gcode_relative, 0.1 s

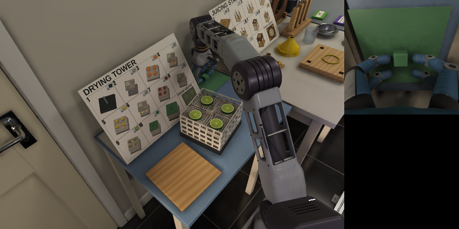R 882 -298 810, 0 0 -100, -2 100 0, 42, tips 18 -29 131, 18 29 131, -18 29 130, -18 -29 130. Camera 301 393 1538, 52 -44 -73, -71 -70 -9

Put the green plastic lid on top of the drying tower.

G91 G1 X0.0 Y0.0 Z0.0 A0.0 B0.0 C0.0 S29.6
M100 (thumb) 0.0 3.3 0.0
M100 (index) 0.0 -3.1 0.0
M100 (middle) 0.0 -3.1 0.0
M100 (ring) 0.0 3.5 0.0
